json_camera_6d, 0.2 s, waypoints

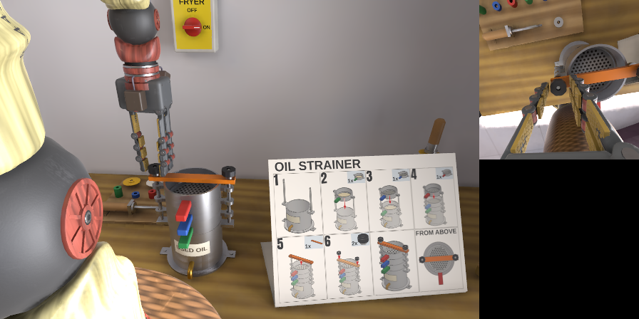R -182 6 638, 0 90 44, 98 8 -18, 37. Camera 1301, 0 -90 -44
{"arm": {"position": [-0.182, 0.006, 0.638], "rotation": [0.194, -0.431, 0.881, 0.981, 0.083, -0.176], "gripper": 0.037}}

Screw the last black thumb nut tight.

{"arm": {"position": [-0.182, 0.006, 0.638], "rotation": [0.270, -0.423, 0.865, 0.963, 0.123, -0.241], "gripper": 0.021}}
